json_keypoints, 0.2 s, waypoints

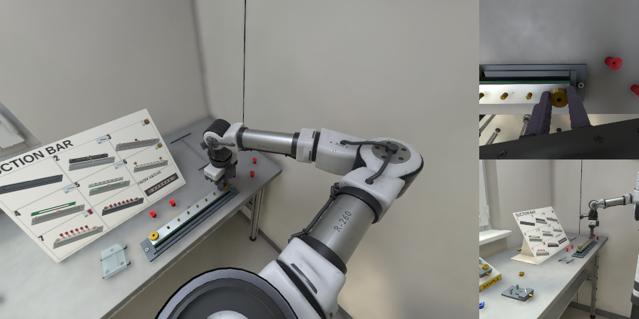R 657 -20 58, 1 1 -100, 73 -69 0, 22. Base. Head -9 46. Camera 250 -13 599, 69 -11 -72, -16 -99 0
{"arm": {"points": [656.3, -20.4, 177.8, 641.7, -5.3, 57.8, 672.5, -34.3, 57.8]}, "base": [0.0, 0.0, 0.000], "head": [-0.159, 0.799]}

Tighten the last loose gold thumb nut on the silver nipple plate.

{"arm": {"points": [655.3, -21.1, 177.8, 649.7, -12.8, 57.8, 660.1, -29.9, 57.8]}, "base": [-0.2, 0.2, 0.000]}
